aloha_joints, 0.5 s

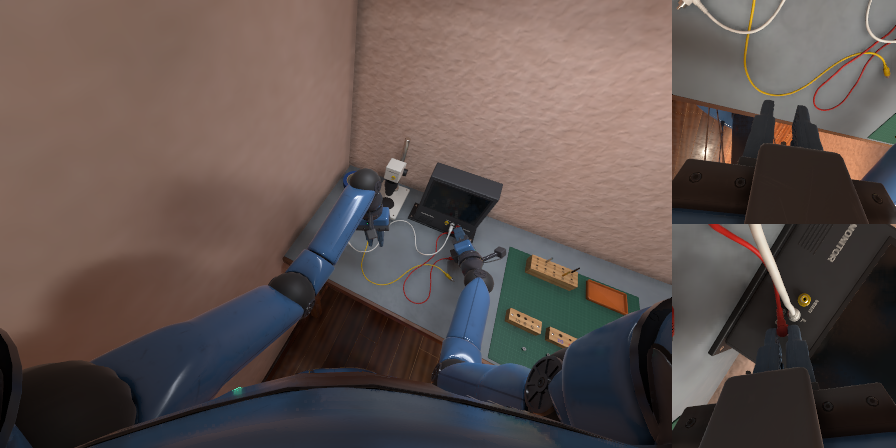R joints 34 2 76 71 -25 153, 582 -447 921, 94 -15 -32, 34 59 73, 10. L joints -33 36 68 17 -105 23, 510 -136 1005, -17 -22 -96, -21 -94 25, 22. Torso joints 789. Base. Camera 100 -2 1703, 56 -2 -83, -3 -100 0
[-0.573, 0.621, 1.190, 0.292, -1.828, 0.410, 0.23, 0.592, 0.039, 1.329, 1.235, -0.433, 2.672, 0.11, 0.789, 0.000, 0.000, 0.000]

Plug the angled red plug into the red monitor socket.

[-0.573, 0.628, 1.173, 0.292, -1.822, 0.408, 0.23, 0.587, 0.085, 1.270, 1.263, -0.420, 2.642, 0.00, 0.789, 0.000, 0.000, 0.000]
